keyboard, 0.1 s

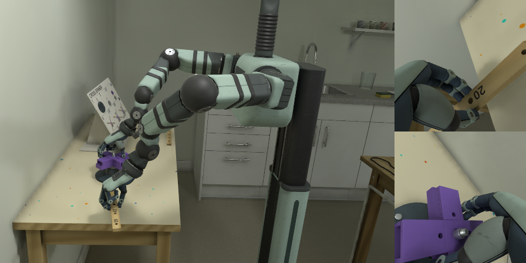R -289 545 1261, -1 100 0, -100 -1 -9, 71, tips 13 -2 104, 20 81 105, 5 81 105, -9 34 55. L -213 559 942, 0 100 -1, 93 0 37, 17, tips 11 -23 104, 20 -51 105, 5 -53 105, -8 -36 47. Base. Camera 620, 2 31 95, 100 -7 0

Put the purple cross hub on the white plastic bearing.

R> r2 x1 L> x15
